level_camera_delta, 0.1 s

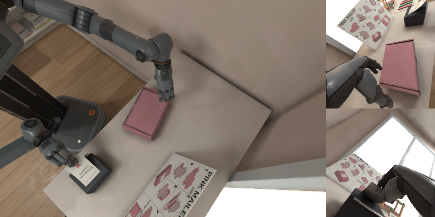R -341 752 85, 66 54 -53, 42 -84 -34, 0, tips 17 40 122, 24 52 124, 6 52 124, -14 42 56. L -3 737 399, -6 98 21, -27 -22 94, 83, tips 17 3 124, 28 -96 125, 6 -96 125, -17 -96 121. Base. Camera 878, 1 92 38, 100 -1 0

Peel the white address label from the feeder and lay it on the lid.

R507481495500500500500t502510497i499492497m500494497r500500500 L500500500500500500501t500499500i500500500m500500500r500500500 B500500500
